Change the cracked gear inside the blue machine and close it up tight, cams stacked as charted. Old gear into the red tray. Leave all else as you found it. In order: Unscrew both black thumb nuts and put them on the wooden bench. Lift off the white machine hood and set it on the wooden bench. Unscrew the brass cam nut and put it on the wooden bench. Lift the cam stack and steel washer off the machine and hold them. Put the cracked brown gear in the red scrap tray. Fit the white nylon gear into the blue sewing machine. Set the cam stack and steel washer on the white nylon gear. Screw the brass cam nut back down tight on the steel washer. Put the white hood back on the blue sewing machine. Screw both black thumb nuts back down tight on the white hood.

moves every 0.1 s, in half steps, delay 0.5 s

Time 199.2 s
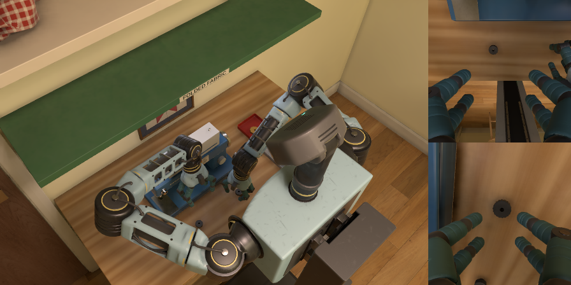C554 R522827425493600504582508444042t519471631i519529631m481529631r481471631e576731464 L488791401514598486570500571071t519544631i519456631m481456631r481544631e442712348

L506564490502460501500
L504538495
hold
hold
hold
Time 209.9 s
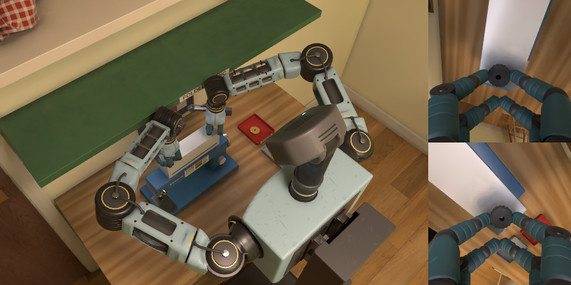C554 R502771457499599510516490598022t518484631i519522631m481507628r481494627e577700463 L459771425485599505572515432022t519518630i519480631m481494627r481506627e443708350

Rt500513496r500507497
R501500498500502500500t500512496i499482493m500495497r500505497
Rt500510496i499485494m500497498r500503498
Rt500509497i499487495m500498499r500501499
R503500500500498500500t500505499i500493498m500499500r500501500 Lt500495498i500511496m500502499r500498499
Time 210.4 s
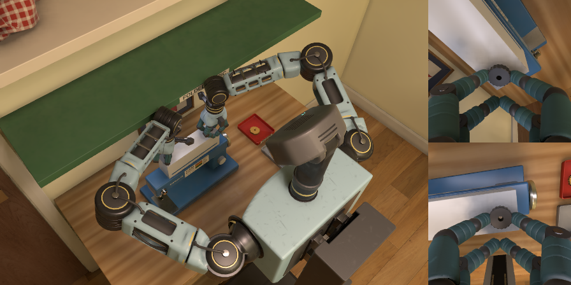C554 R499771454494600505585502552022t518483631i519521631m481507627r481494627e576699462 L457770428482598512494511401022t518518630i519481631m481494627r481506627e443707349

R504500501500496500500t500500501i500499500m500499500r500501500 L501498498501498498500t500499500i500499500m500499500r500499500
R506500502500494500500t500498500i500502500m500502500r500499500 L501496498501496498500t500502500i500498500m500498500r500502500
R506500502501492498500t500496499i500504500m500504500r500496500 L501496498501492498500t500504500i500496500m500496500r500504500
R506500502503480497500t500493499i500508500m500512501r500488501 L503498497501480498500t500507501i500495500m500489502r500512502
R507500504504460495500t500493499i500505500m500514502r500486502 L502498494504460495500t500507500m500487503r500514503
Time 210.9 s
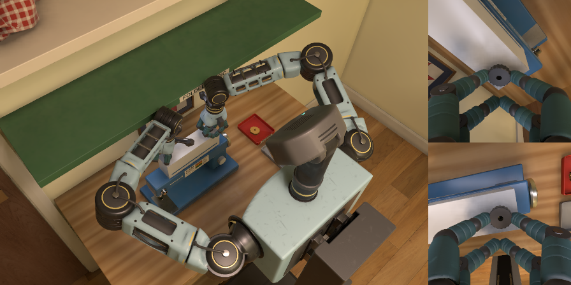C554 R499771454494600505587503550022t519483631i519520631m481507627r481494627e576699462 L457770428482597512491511401022t518518630i519481631m481494627r481506627e443707350

R509498505506430492500t500496500i500501500m500512503r500487503 L503498487506430492500t500502500m500488503r500513503e502494501
R511498509510398488500t500499500m500508502r500491502 L506500481510398488500i500499499m500491502r500509502
R511496515513374485500t500501501m500505502e497502500 L510500479513374485500t500499501
R510496519514360483500m500503501r500497501e497502500 L514502480514360483500m500496501r500503501
R506494521514356483500t500501500e497502500 L516502485514356483500
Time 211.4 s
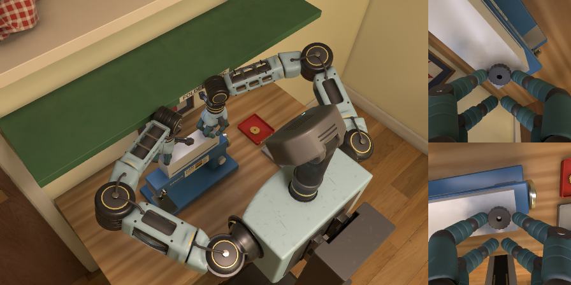C554 R500771454495600505584502554031t519477631i519524631m481511628r481489628e577699462 L457770428482598512495511401030t518523630i519476632m481489627r481511627e443707350

R502494520516354482500e497504500 L519504487514354483500
R497494519516354482500m500501500e497504500 L522504490516354482500
R493494518516354482500e497504500 L524506494516354482500
R490494515516354482500e497504500 L523504498516354482500
R485496511514354483500e499506502 L521504503514354483500
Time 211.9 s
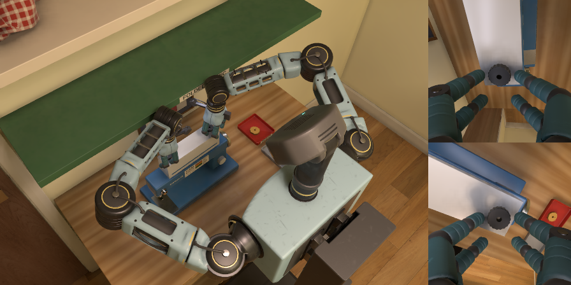C554 R501771457498600509530492595036t519474631i519526631m481524631r481476630e577700463 L459770425484598507560515422035t518526631i519474631m481476630r481524630e443707349

R484498507514354483500e499506502 L520500507514352483500
R482498506514354483500e499508502 L519500511516352482500
R480500502517354483500e499508502 L517496514516354482500
R480500496517352483500e499508502 L513496516516354482500
R481500492517352483500e499508502 L507492519516354482500
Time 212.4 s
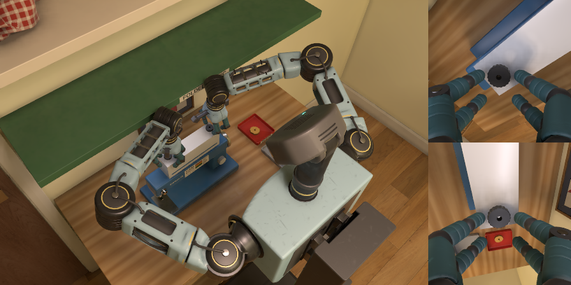C554 R501770461497598517434485573035t519475631i519526631m481525631r481475631e577700463 L463771424491600504599508512035t518526631i519474631m481475631r481525631e443708349

R483500489516354482500e500510503 L504494520516354482500
R486498485514354483500e500510503 L499492520516354482500
R490498481514354483500e500510503 L494494519514354480500
R493496478514354483500e500510503 L491494516514354480500
R497498476516354482500e499508502 L488496514514354480500
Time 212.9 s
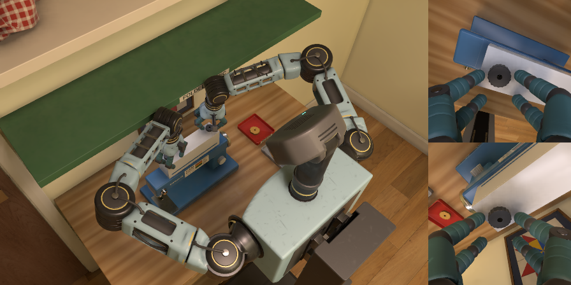C554 R496770462488597520402493480035t519475631i519526631m481525631r481475631e577701463 L466771427497600509540493591035t518526631i519474631m481475631r481525631e443708349

R501498477516354482500e499508502 L484498510514354483500
R505500478516352482500e500512503 L482498506514352483500
R511500478514352483500e500512503 L479498503514352483500
R514502480514354483500e500512503 L480500499516352482500
R517504483514354483500e499510502 L481502494516354482500
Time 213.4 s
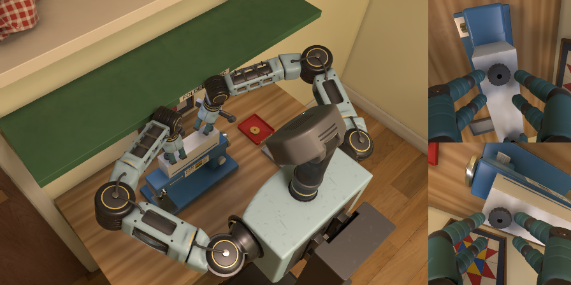C554 R493770459482597514467508406035t519475631i519526631m481525631r481475631e578703464 L466770431497599517442484580035t518526631i519474631m481475631r481525631e443707349

R519506487514354483500e496512502 L482500490516354482500
R518506492512378486500e496512502 L486500488513378485500
R512504495508422491500e497504500 L492498491508422491500
Re497504500
hold
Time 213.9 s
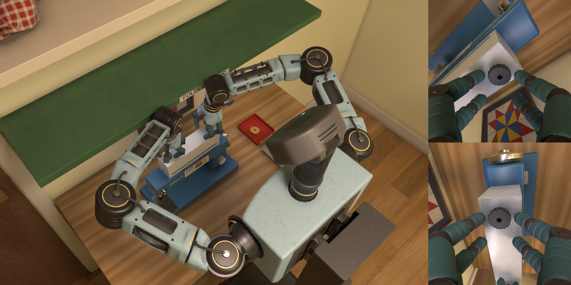C554 R494770455484599506565515425035t519475631i519526631m481525631r481475631e578705464 L461770433489597520401491489035t518526631i519474631m481475631r481525631e443705350

hold
hold
Rt500505500i500496500m500495500r500505500 Lt500494499i500504500m500504500r500495500
R500498497500502500500 L501498498499504502500
R500498497499506502500t500505500i500496500m500495500r500505500 L501498498499508502500t500494500i500504500m500504500
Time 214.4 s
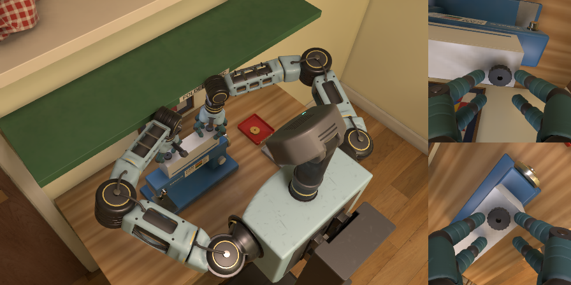C554 R497771454489599503599511490035t519475631i519526631m481525631r481475631e578706464 L459770431484597517434503425035t518526631i519474631m481475631r481525631e444705350

R500498497499512502500t500505500i500496500m500495500r500505500 L503498500499514502500t500496500i500504500m500504500r500495500
R497498497496530505500t500499500i500496500m500496500 L506500502499530504500t500501500i500504500m500504500
R494498500495554506500t500499500i500496500 L509500505496554507500i500504500m500504500
R490498502492586512500t500504499i500496499m500496499r500504499e498496499 L513500506491586511500t500496499i500503499m500503499r500497499
R486496507490614515500t500511497i500489496m500489496r500511496e497492497 L516500506488616514500t500490497i500510497m500509497r500490496
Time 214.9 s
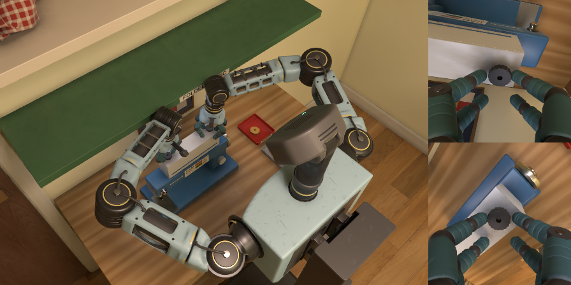C554 R497771454489599503599511490028t519479631i519523631m481522631r481479631e578706464 L459770431484597517434502425028t518521631i519477631m481478631r481521631e444705350

R485496511487634515500t500515495i500482493m500483493r500517493e497492497 L520500504486634517500t500485495i500517494m500516494r500484493
R488496514486644517500t500514495i500482493m500485493r500515493e497492497 L523500501486642517500t500486495i500518493m500515494r500485493
R493496518484646518500t500514495i500480493m500490496r500510496e497492497 L524500497484646518500t500486496i500519493r500490496
R496496517484646518500i500481493e497492497 L523502491484646518500
R500496518484646518500e497492497 L522502487486648520500t500486495
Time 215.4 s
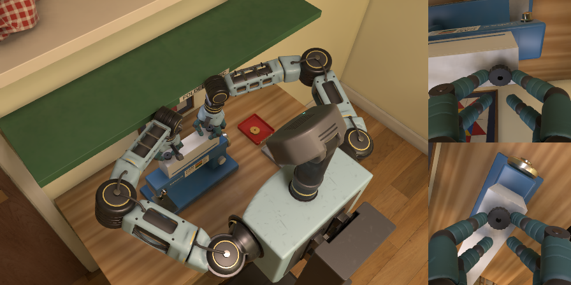C554 R495771454486599504589514458025t519479631i519520631m481516631r481484631e578706464 L460770432486597519413497451024t518520631i519480631m481483630r481516630e444705350

R504496520484648518500e497492497 L519502484487648518500
R508496518486648517500t500513496i500483494m500495498r500505498e495490496 L514502480487648518500t500487495i500516494m500504498r500496498
R513496516486648517500t500511496i500484494m500496498r500504498e495492496 L511502478487646518500t500488496i500515495m500503499r500497499
R517498514486646517500i500484495r500503499e495492496 L507502477486646520500t500489496m500502499r500498499
R519498511486648520500t500509497i500485495m500498499r500502499e497494497 L502502476486646520500i500514495
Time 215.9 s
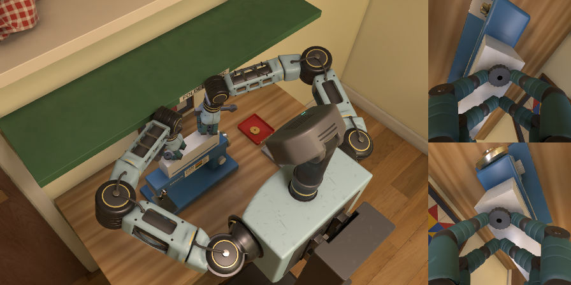C554 R493770458482598511511513401022t518481631i519519630m481506627r481494627e578704464 L464770432494598518413486547022t519519631i519481630m481493627r481505626e443706350

R520500507486648520500i500485495e497494497 L497500476484648518500m500502499
R521500503484648518500e494496498 L493500478484648518500r500499499
R521500497484646518500t501508498e494496498 L488500480484648518500
R521502494484646518500r500502499e496498499 L483498483484646518500i501516495m500503499r500497499
R519502490484646518500e496498499 L480498486484646518500t499488496i501518494m500505498r500495499
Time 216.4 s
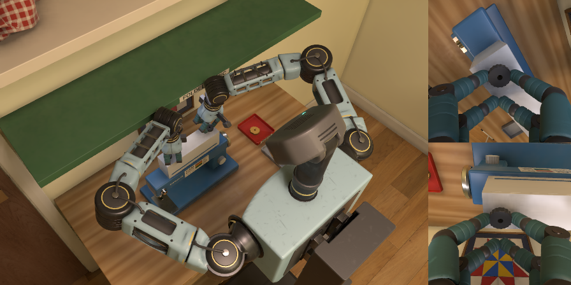C554 R495770462485597518420499440022t518483630i519520631m481506627r481494627e577702463 L466771428498599512498488599022t519519631i519480630m481493627r481506627e443708349

R517502486484648518500e496500499 L479498490484646518500t499488496i501520493m500506498r500494498
R514502483486648517500e496500499 L478496495484646518500i501519493
R511502481486648517500t500507498i500486495m500499499r500501499e498500499 L477496499484646518500t500489496i501517493m500504498r500497498
R507502480486648517500e498500499 L478496505484646518500t500491497i501515494m500502499r500499499
R503502479487648518500r500501500e498498499 L479496509484646518500t500492498i501514495m500500499r500501500
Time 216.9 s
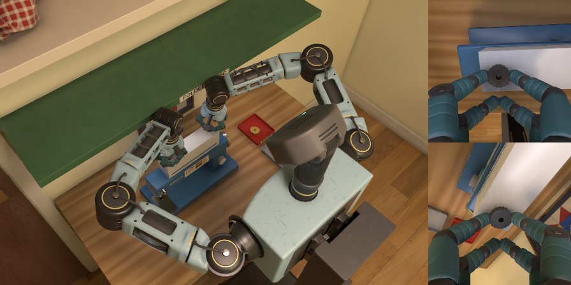C554 R499770462493598519408486538022t519482630i519521631m481507627r481493628e577701463 L465771425494600505585502553022t519518631i519480631m481493627r481506626e443708350

R498502477487648518500t500508498i500484494m500497499r500503499e498498499 L483496514484646518500i501513495
R494502479486646517500t500510497i500482493m500495498r500505498e498496499 L486496517486648520500t500491497i501515494m500502499r500498499
R490502481484646518500t500511497e498496499 L492496519486648520500t500489497i501517494m500504499r500496499
R489500482486640517500t500510497i500483494m500496498r500504498 L494498519487640518500t500489496i501517493r500496498
R492500488490602512500i500485494m500497499r500503499 L497498516491600513500i501518493m500504498r500496498
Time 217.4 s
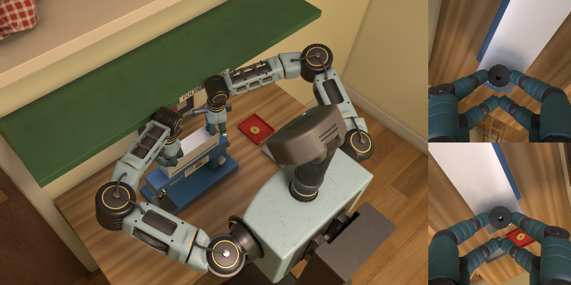C554 R502771458498599512488487598022t519482630i519520631m481507627r481493627e577700463 L460771424486599505588514454022t518518631i519480631m481493627r481506627e443707350

Rt500509497i500486495m500499499r500502499 L499498510495556509500i501517494r500497499
R500500497497522503500t500508498i500488496m500499500r500501500 Lt500490497i501516494m500502499
Rm500500501r500499500 Li501517494m500503499
Lt500489496i501518493m500504498r500496498
Rt500508498i499490497m500501500 L500500500501500498500
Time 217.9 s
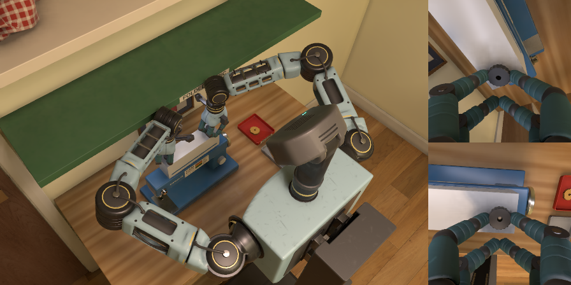C554 R500771454495600505577500563022t518481631i519519631m481506627r481494627e577699462 L458770428482598511506512401022t519518631i519480631m481493627r481506627e443707350

Rt500507498i499491497r500499500 Li501517493
Rt500506498i499492497m500502500r500498501
Ri499493498m500502501 Lt499488496i501519492m500505497r500495497
Rt500503499i500496499m500501500r500499500 Lt500494499i501510497m500503499r500497499
R501498498500498500500t500501500i500500501m500499500r500501499 L501496498500496500500t501500500i500499500m500500501r500500501
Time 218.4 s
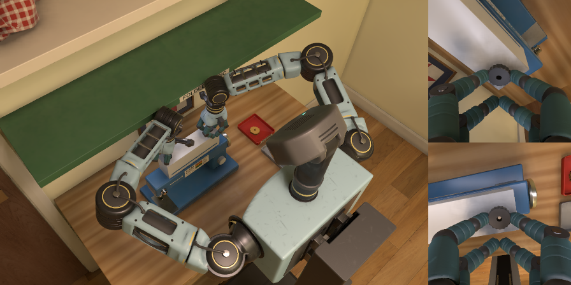C554 R499771454494600505587503550022t518481631i519519631m481507628r481492628e577699462 L457770429481597512489510401022t519518631i519480631m481493627r481506627e443707350

R503498500500494500500t500498500i500502500m500501500r500499500 L501494498500494500500t500502500i500498500m500498500r500502500
R503498500501492498500t500496500i500504500m500504500r500496500 L501496498501490498500t500504500i500496500m500496500r500504500
R504500501503480497500t500493499i500507499m500512501r500489501 L503496497504478498500t499507500i500494500m500489502r500512502
R507500501504460495500t500495500i500506500m500513502r500487502 L502498491505458497500t499507500i500496500m500487503r500515503
R509498505506430492500t500498500i500502500m500511502r500489502 L503498487509430492500t500503500i500498500m500488503r500513503
